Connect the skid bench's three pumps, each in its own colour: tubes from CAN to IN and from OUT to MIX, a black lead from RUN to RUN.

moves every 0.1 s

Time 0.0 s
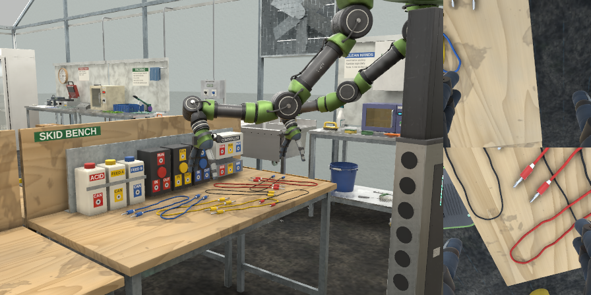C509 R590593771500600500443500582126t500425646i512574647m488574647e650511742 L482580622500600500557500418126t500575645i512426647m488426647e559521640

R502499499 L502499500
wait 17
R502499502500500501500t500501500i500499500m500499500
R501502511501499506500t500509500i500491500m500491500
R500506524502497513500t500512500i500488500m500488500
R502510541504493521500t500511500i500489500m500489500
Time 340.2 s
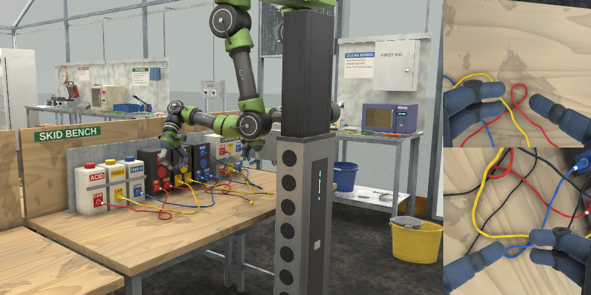C509 R534598752472592527465463586025t500479630i512520631m488520631e612533701 L455584651519597483434500425024t500521630i512480630m488480630e529538628

R528515489492535496500
R529518489492535494500
R531522488493535494500
R532525487495532494500
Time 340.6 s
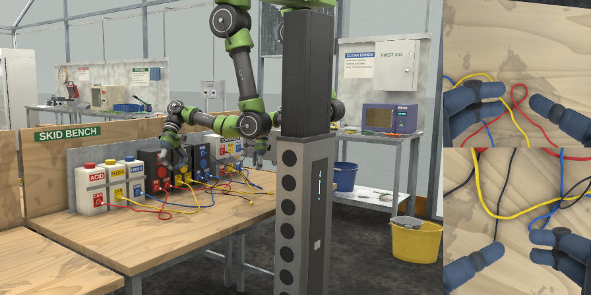C509 R544605748489596527503474596025t500479630i512520631m488520631e614530695 L455584651519597483434500425024t500521630i512480630m488480630e529538628

R532527486496526494500
R529525487496516494500
R525522489496508494500
R516514493497502496500
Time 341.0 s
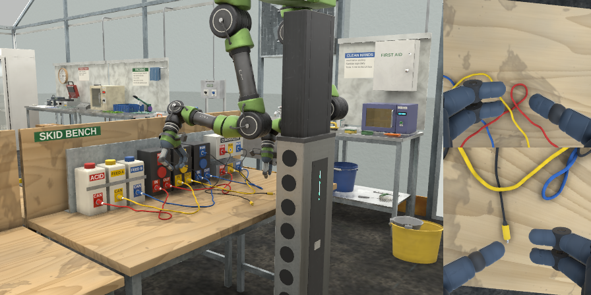C509 R555614743503597523525477594025t500479630i512520631m488520631e615528689 L455584651519597483434500425024t500521630i512480630m488480630e529538628

hold
R502502499
hold
hold
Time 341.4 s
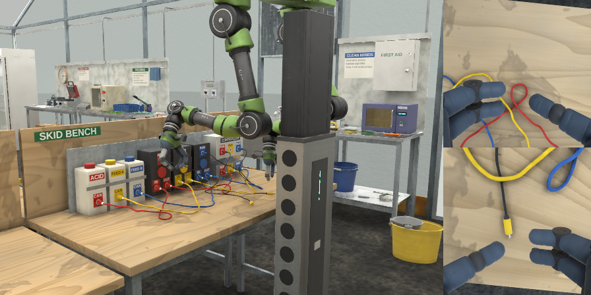C509 R557616742505598521524478594025t500479630i512520631m488520631e614528688 L455584651519597483434500425024t500521630i512480630m488480630e529538628

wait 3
R500500501
hold
R500500501
hold
hold
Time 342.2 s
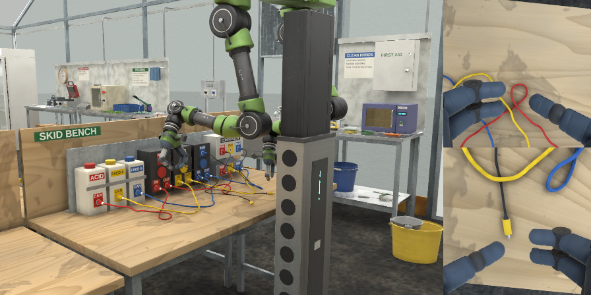C509 R557616742505598521524478594025t500479630i512520631m488520631e614528688 L455584651519597483434500425024t500521630i512480630m488480630e529538628

R500508500498500499500
R500518500497500499500
R499529500495500499500
R499535499495500499500
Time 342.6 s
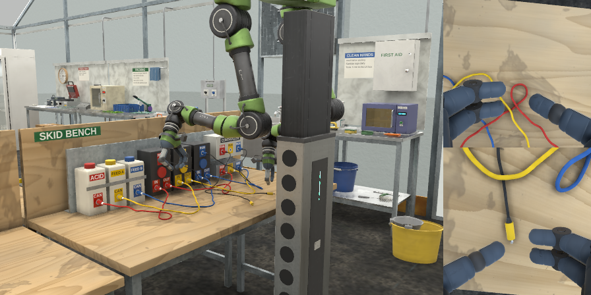C509 R557623742506598517524482595025t500479630i512520631m488520631e611530690 L455584651519597483434500425024t500521630i512480630m488480630e529538628

R499535499496500499500
R500531499
R501522500499500500500
R501514500
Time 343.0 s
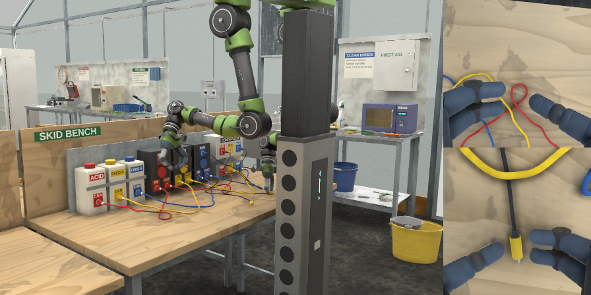C509 R557633742506599515524484596025t500479630i512520631m488520631e607533694 L455584651519597483434500425024t500521630i512480630m488480630e529538628

hold
hold
R500500500
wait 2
R500501500t500505500i500495500m500495500
R500502500
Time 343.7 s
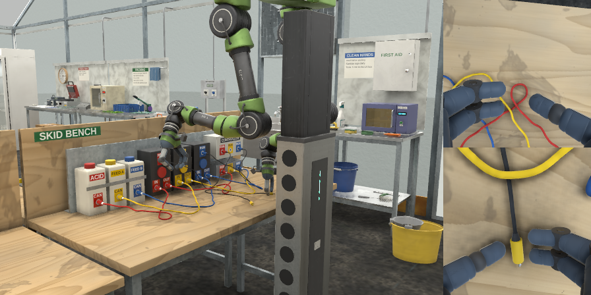C509 R557634742506599515524484596021t500481630i512518631m488518631e606533694 L455584651519597483434500425024t500521630i512480630m488480630e529538628

R500505500500500499500t500505500i500495500m500495500
R500507500t500505500i500495500m500495500
R500506500t500505500i500495500m500495500
R501505501i500495500m500495500
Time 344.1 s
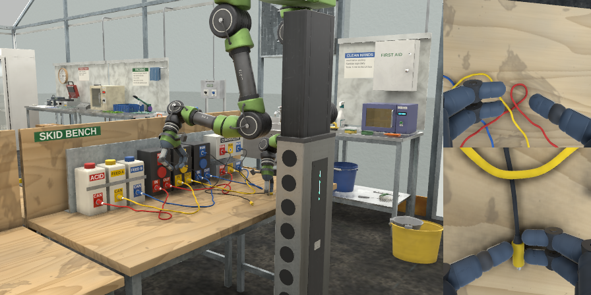C509 R556635742507599514524484596008t500488628i512513631m488513631e606533695 L455585650519597483434500425024t500521630i512480630m488480630e529538628

Rt500498502i500495500m500500499
R501504502500500500500t500500501i500498499m500497499
Rt500506497i500494496m500492496
Rt500512493i500490494m500488494
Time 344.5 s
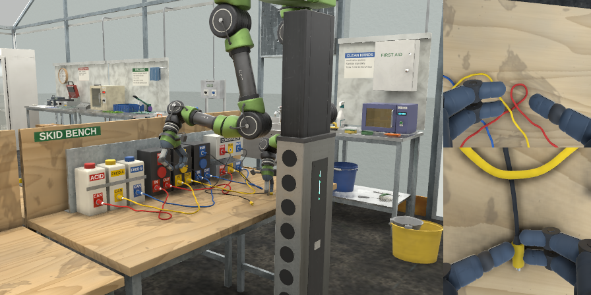C509 R556636742507599514524485596005t500489627i512511630m488512630e606533695 L455585650519597483434500425024t500521630i512480630m488480630e529538628

Rt500514492i500488493m500487493
hold
Rt500512493
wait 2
R501496501502500498500
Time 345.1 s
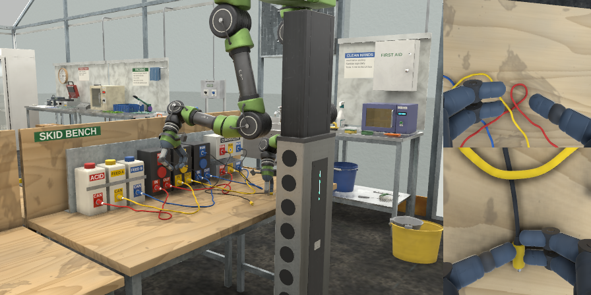C509 R556636742507599514524484596004t500491626i512511630m488512630e606533695 L455584650519597483434500425024t500521630i512480630m488480630e529538628

R502488502504500495500
R505476508505499489500
R509467516504499483500
R514469528501499477500
